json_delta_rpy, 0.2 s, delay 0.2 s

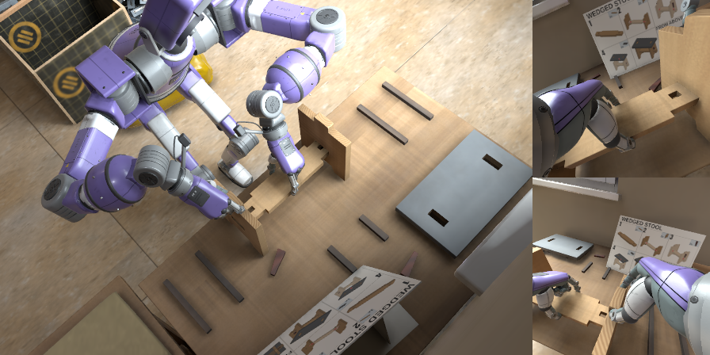R 546 -186 211, 1 42 -91, 100 0 1, 28, tips 16 17 124, 15 76 125, 6 44 63, -10 43 56. L 548 -36 93, 0 -23 -97, -100 2 0, 45, tips 15 -6 124, 15 -87 126, 6 -45 63, -10 -43 55. Base. Camera 1064 -391 1332, -40 24 -89, 69 72 -12

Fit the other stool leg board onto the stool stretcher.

{"right": {"grip": 0.14, "thumb": {"thumb_x": -0.8, "thumb_y": -3.2, "thumb_z": 0.5}, "index": {"index_x": 0.0, "index_y": 1.9, "index_z": 0.7}, "middle": {"middle_x": 0.0, "middle_y": 1.0, "middle_z": -0.9}, "ring": {"ring_x": 0.0, "ring_y": 1.9, "ring_z": -1.6}}, "left": {"position": {"x": -0.4, "y": -0.6, "z": -0.7}, "grip": 0.31, "thumb": {"thumb_x": -0.5, "thumb_y": 2.2, "thumb_z": 0.4}, "index": {"index_x": 0.4, "index_y": -2.7, "index_z": 0.9}}}
